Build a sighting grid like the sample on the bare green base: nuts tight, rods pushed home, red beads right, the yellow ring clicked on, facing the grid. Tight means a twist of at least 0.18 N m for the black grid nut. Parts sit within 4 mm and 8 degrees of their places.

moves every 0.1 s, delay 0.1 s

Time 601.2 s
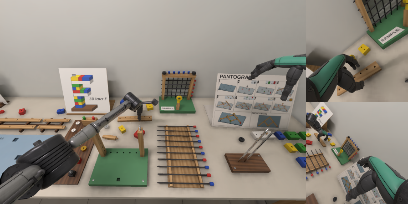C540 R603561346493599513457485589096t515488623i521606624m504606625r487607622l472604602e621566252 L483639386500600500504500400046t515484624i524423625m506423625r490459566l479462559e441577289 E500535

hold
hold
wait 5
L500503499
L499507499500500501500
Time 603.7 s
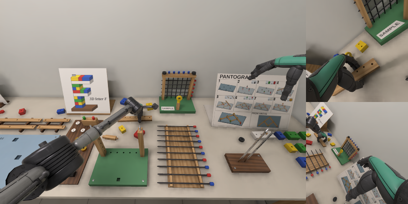C540 R603561346493599513457485589096t515488623i521606624m504606625r487607622l472604602e621566252 L483645385499600500504500400038t515480624i524427625m506427625r490459566l479462559e444578288 E500535

Lt499496500i500505500m500505500
Lt499496500i500505500m500505500
Lt500497500i500501500m500501500
Lt501491498i499503499m500502499r500500498l500499499
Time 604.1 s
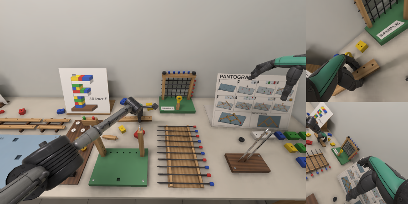C540 R603561346493599513457485589096t515488623i521606624m504606625r487607622l472604602e621566252 L483645385499600500504500400031t515478625i524431626m506431626r490459566l479462559e444578288 E500535

Lt502486496i499505498m500505497r500500497l501500497
Lt501485496i499506498
L500496500t501485497i499508499m500508498r500500497l501499497
L500492500t501486497i499508499r500500497l501499497
L500487500
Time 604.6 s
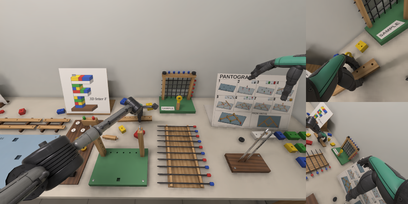C540 R603561346493599513457485589096t515488623i521606624m504606625r487607622l472604602e621566252 L483645385499600500504500400029t515475624i524431625m507431625r490459563l479461556e443578288 E500535

L499486499i499508498r500500497l500500498e491496502
L500485499
L500487500r500499497l500500498
L500490500
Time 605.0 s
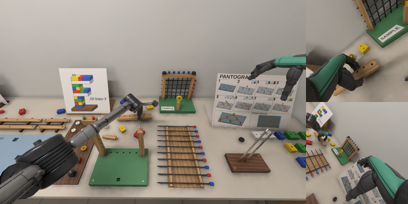C540 R603561346493599513457485589096t515488623i521606624m504606625r487607622l472604602e621566252 L483640385499600500504500400029t515476624i524432626m507431626r490459560l479460553e440577289 E500535

L500493500
L500496500r500499498l500499499
L500497500
hold
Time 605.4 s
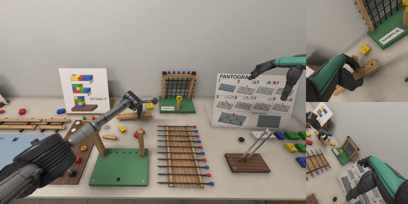C540 R603561346493599513457485589096t515488623i521606624m504606625r487607622l472604602e621566252 L483637385499600500504500400029t515476624i524432625m507431626r490458558l479460552e439577289 E500535

L500499500
Lr499499499l500499500
hold
hold
L499489489
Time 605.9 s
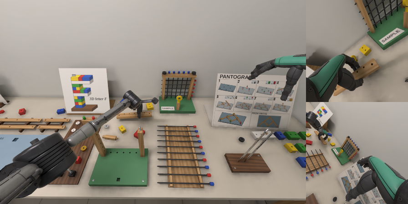C540 R603561346493599513457485589096t515488623i521606624m504606625r487607622l472604602e621566252 L483637385499600500504500400029t515476624i524432625m507431626r490457556l478459551e439577289 E500535

L498478477
L495468467500501501500
L495463461
L495459458500501501500
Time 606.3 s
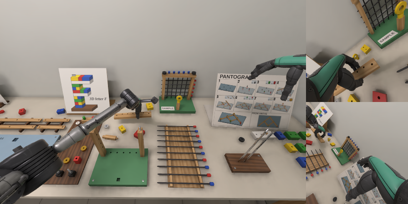C540 R603561346493599513457485589096t515488623i521606624m504606625r487607622l472604602e621566252 L482627376499600500503500400029t515476624i524432625m507431626r489457556l478458551e431579286 E500535

L495459458500501502500
L495460458e473494491
L495460458
L495460457499501501500
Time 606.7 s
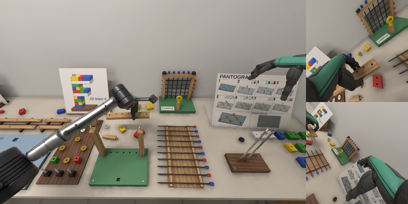C540 R603561346493599513457485589096t515488623i521606624m504606625r487607622l472604602e621566252 L480611359497600501502501400029t515476624i524432625m507431626r489457556l478458551e418579280 E500535

L495459458499501502500
L495459458
L496459458500501502500
L496460458
